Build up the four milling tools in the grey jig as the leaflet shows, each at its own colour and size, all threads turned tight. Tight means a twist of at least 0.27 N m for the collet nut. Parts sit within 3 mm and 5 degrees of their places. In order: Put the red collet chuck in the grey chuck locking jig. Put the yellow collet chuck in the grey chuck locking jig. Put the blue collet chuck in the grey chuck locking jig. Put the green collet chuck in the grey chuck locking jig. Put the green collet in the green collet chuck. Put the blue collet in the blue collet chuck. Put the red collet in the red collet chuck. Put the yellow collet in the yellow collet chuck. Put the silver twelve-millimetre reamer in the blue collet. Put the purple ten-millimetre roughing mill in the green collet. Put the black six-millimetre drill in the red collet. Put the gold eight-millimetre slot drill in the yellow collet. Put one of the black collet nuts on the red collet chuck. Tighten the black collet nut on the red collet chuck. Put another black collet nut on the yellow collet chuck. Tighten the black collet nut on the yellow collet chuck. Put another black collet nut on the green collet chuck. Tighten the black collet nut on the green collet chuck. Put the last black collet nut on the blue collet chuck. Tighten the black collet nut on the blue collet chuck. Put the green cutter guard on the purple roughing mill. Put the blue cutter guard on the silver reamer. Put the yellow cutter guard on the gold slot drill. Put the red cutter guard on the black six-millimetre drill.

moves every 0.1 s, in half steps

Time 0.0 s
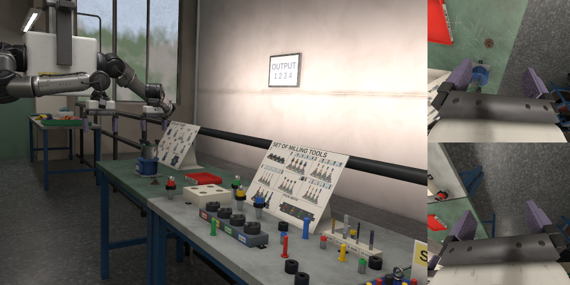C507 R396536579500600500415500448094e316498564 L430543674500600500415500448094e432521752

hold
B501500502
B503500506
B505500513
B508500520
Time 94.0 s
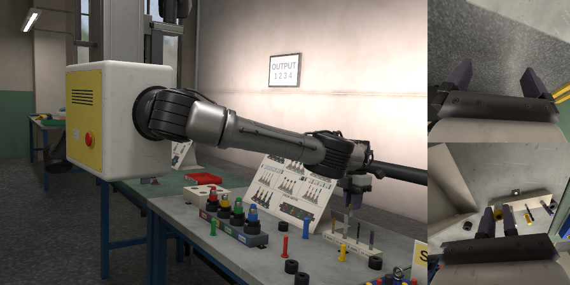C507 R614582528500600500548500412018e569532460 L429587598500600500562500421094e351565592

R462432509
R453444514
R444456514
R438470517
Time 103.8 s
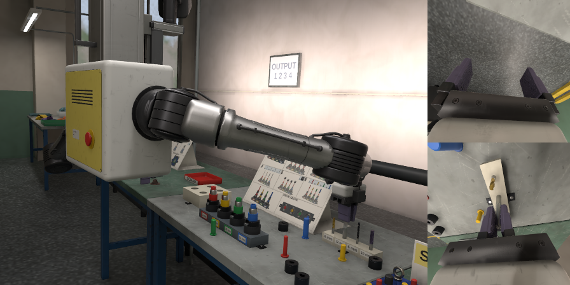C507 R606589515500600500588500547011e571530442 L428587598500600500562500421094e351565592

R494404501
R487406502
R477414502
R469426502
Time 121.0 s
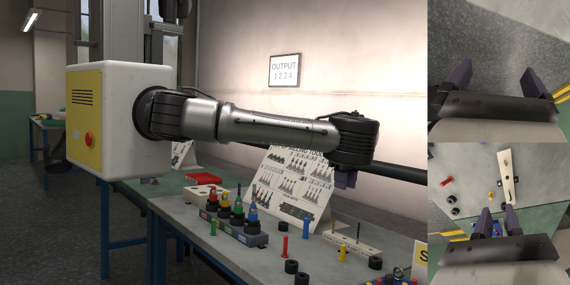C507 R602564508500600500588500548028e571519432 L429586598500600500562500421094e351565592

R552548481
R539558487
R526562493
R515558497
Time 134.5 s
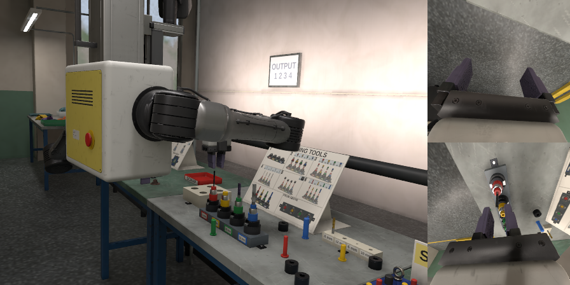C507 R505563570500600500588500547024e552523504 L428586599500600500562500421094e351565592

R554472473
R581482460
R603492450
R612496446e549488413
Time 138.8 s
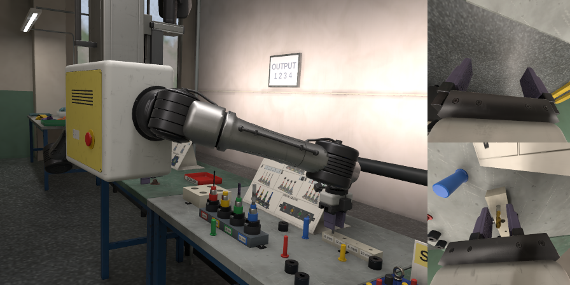C507 R600600524500600500588500547030e569536451 L429586598500600500562500421094e351565592

hold
hold
hold
hold
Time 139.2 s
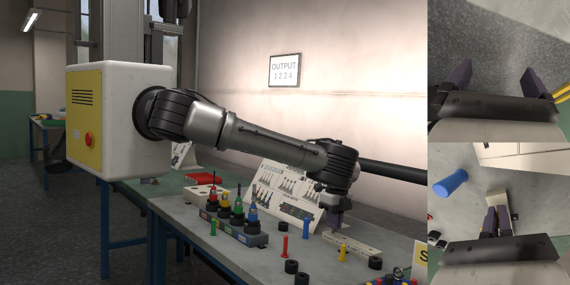C507 R600600524500600500588500547007e569536451 L428586598500600500562500421094e351565592

hold
hold
R500486500
R500468500
R502440500
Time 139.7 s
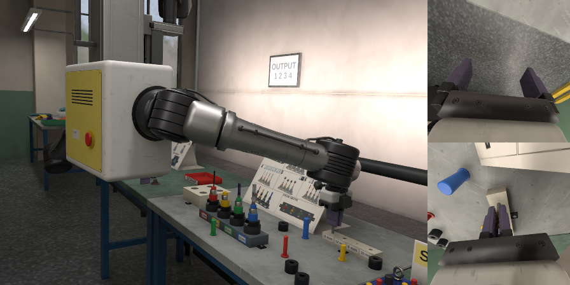C507 R600597524500600500588500547007e569534450 L428586598500600500562500421094e351565592

R500416502e510456490
R493404503
R485404505
R476416508
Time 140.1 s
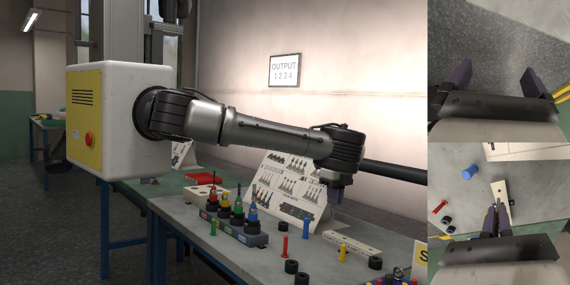C507 R598578525500600500588500547007e571525448 L429587598500600500562500421094e351565592

R468428510
R459440515
R448450519
R437464523e502482513
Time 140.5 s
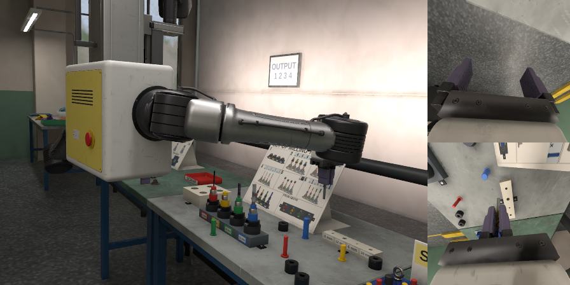C507 R590564528500600500588500547007e572520448 L429587598500600500562500421094e351565592

R430476526e501486516
R415488529e500496524
R400496534e498502532
R387500540
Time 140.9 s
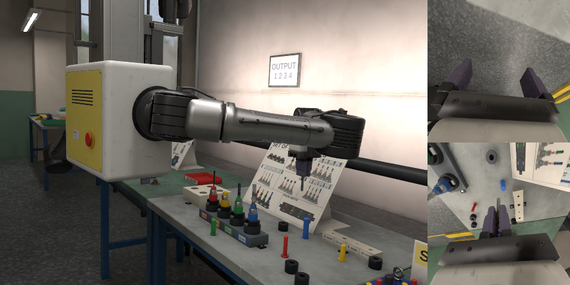C507 R572561534501600500588500547007e572519453 L429587598500600500562500421094e351565592

R380502543
R376502544
R374500544
R376500542
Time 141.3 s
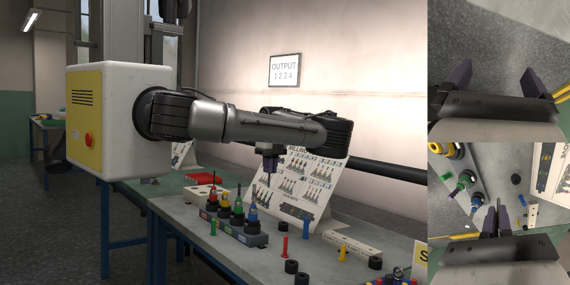C507 R545561543501600500588500547007e570521466 L429586598500600500562500421094e351565592

R380502541e477502581
R391504537
R406506533
R424514526
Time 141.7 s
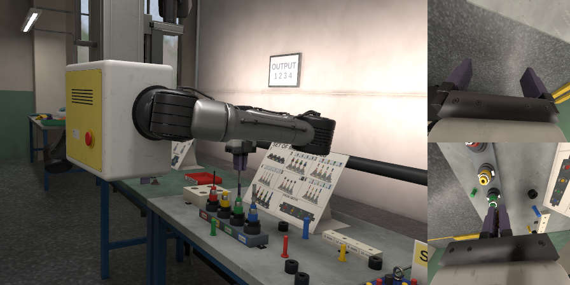C507 R522562552500600499588500547007e565522482 L428587599500600500562500421094e351565592

R441518520
R463522511
R483522505
R496516501
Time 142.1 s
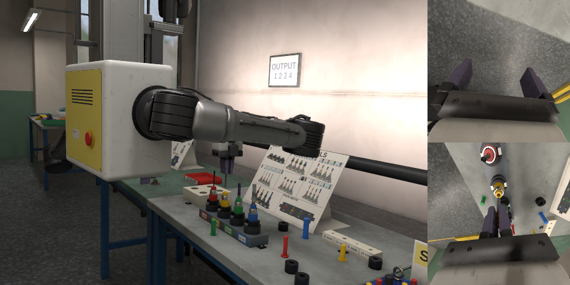C507 R513566554500600499588500547007e561525489 L428586599500600500562500421094e351565592

R500510502
hold
R500502500
hold
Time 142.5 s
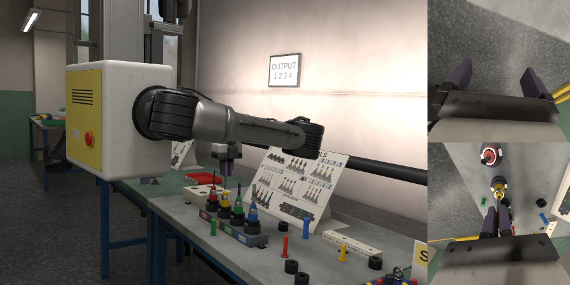C507 R513568555500600500588500547007e561526489 L428586598500600500562500421094e351565592

hold
R502506500
R502516498
R502524498
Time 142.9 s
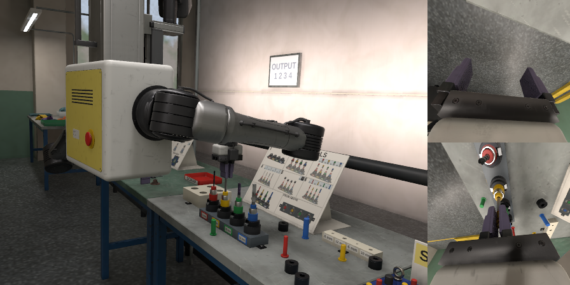C507 R513570554500600500588500547007e561527489 L428586598500600500562500421094e351565592

R500530500
R500532500
R500532500
R500526500
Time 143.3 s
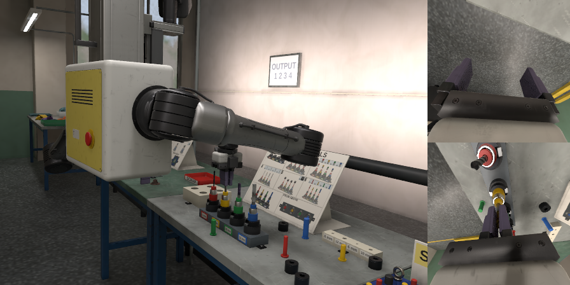C507 R513577554500600499588500547007e560531488 L428586598500600500562500421094e351565592

R500522500
R500514500
R500508500
hold
hold
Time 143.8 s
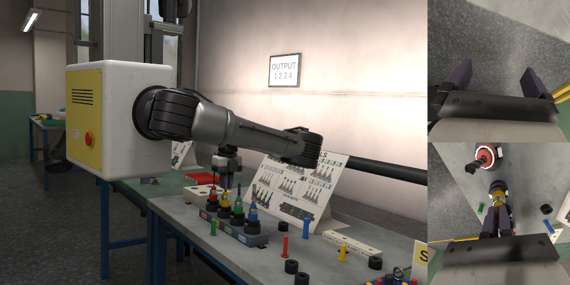C507 R513579554500600500588500547007e560533488 L429587598500600500562500421094e351565592

R500502500500500500519
hold
hold
hold
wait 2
